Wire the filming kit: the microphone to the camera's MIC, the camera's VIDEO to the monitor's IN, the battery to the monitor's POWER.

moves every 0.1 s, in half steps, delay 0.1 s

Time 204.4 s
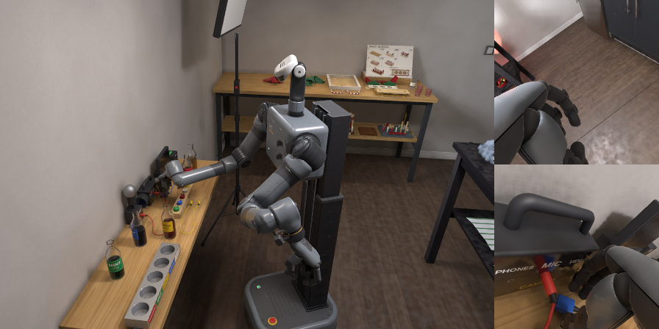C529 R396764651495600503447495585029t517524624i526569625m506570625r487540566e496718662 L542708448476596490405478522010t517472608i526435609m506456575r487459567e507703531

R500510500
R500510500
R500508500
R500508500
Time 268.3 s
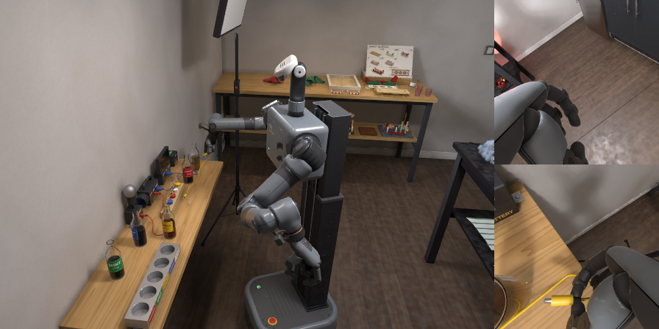C529 R444754738497581441476557579000t517535607i524552609m506544566r487542559e539692716 L542708448476596490405478522010t517472608i526435609m506456575r487459567e507703531

R474500516489532491500t501504499i500496498
R472498515489532491500
R471500512490534492500
R466502504493536495500i500495497r500500499
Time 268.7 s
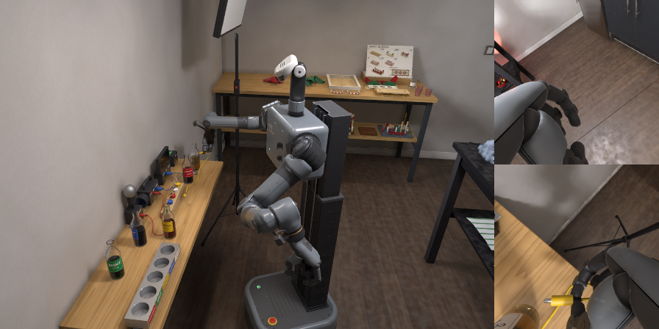C529 R438754741486576436501565576000t517535607i524552609m506544566r487542559e530692716 L542708448476596490405478522010t517472608i526435609m506456575r487459567e507703531

R463504496494536498500t501505498m500500499r500500498
R461506489496536499500t501506498i499494496m500500498
R460508486498536499500t501507497i499493496r500501498
R458508485498536499500t502507497
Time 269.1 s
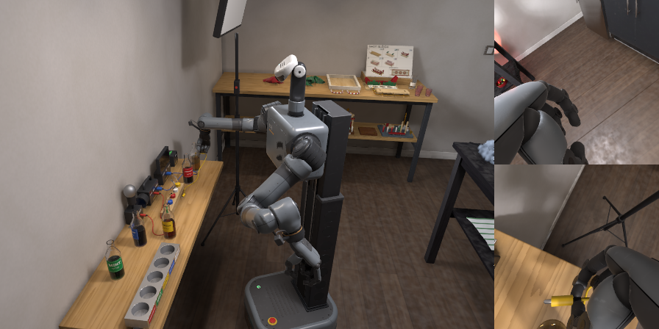C529 R429755740470574439523567570000t516535607i524552609m506545565r487542558e522695714 L542708448476596490405478522010t517472608i526435609m506456575r487459567e507703531

R458508485498536499500
R460506486500536500500
R464506488500534500500m500501499
R471506491498524499500t502506498
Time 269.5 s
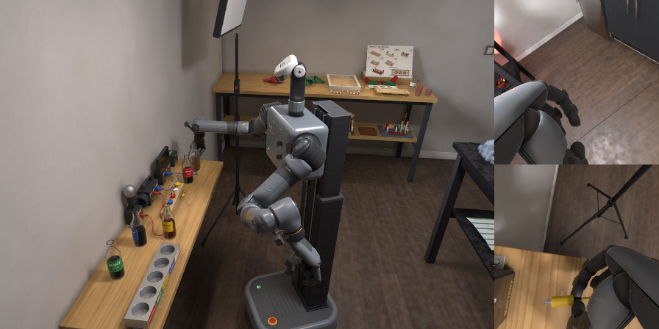C529 R420757738455573449541568561000t516536607i524552609m506544564r486543557e516698710 L542708448476596490405478522010t517472608i526435609m506456575r487459567e507703531

R481502494498516499500t502504499i500496498
R491500496t501503499m500499501r500499501
Rm500499502r500499502
Rm500499503
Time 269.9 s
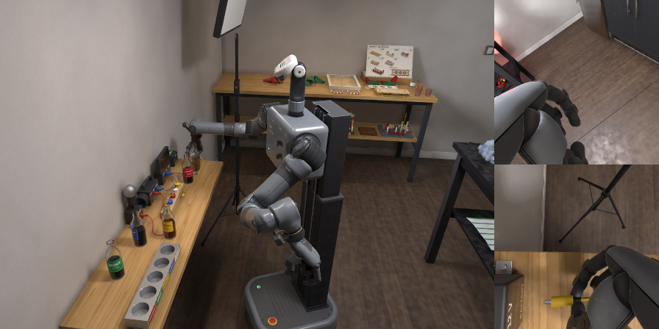C529 R416758737450573453548568556000t516535608i524552609m506545564r486542557e512699708 L542708448476596490405478522010t517472608i526435609m506456575r487459567e507703531

hold
hold
R491506496501502503500
R481512493502506505500
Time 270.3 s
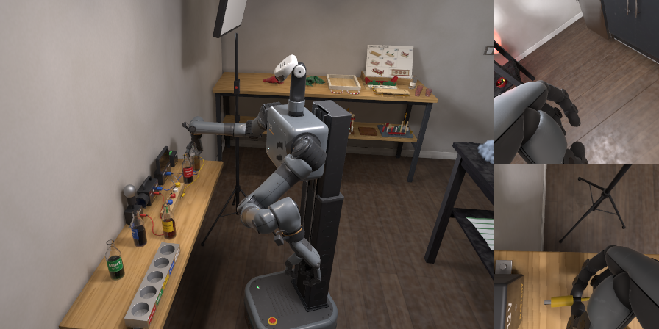C529 R416758737450573453547568556000t516535607i524552609m506544566r487542558e512699708 L542708448476596490405478522010t517472608i526435609m506456575r487459567e507703531

R472516489504508506500
R466520488505508504500
R471518492503504503500
R477510499503502503500
